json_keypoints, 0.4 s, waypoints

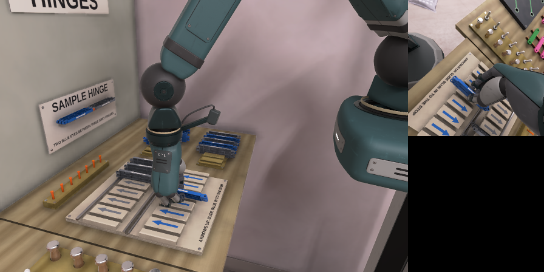R 440 219 67, 8 -60 -80, -11 79 -60, 4, tips 15 37 125, 24 56 125, 6 55 126. Base. Camera 215 647 414, 34 -85 -41, -92 -39 4
{"arm": {"points": [430.2, 290.9, 162.6, 440.9, 209.6, 74.2, 438.2, 228.5, 59.8], "thumb": [15.0, 36.5, 124.6], "index": [23.9, 55.7, 125.3], "middle": [5.9, 55.1, 125.7]}, "base": [0.0, 0.0, 0.000]}

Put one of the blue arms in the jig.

{"arm": {"points": [430.1, 292.9, 159.1, 441.0, 213.3, 69.3, 438.8, 229.2, 57.3], "thumb": [15.3, 41.9, 123.3], "index": [23.7, 53.0, 124.3], "middle": [6.3, 52.0, 124.6]}, "base": [0.1, 0.0, 0.000]}
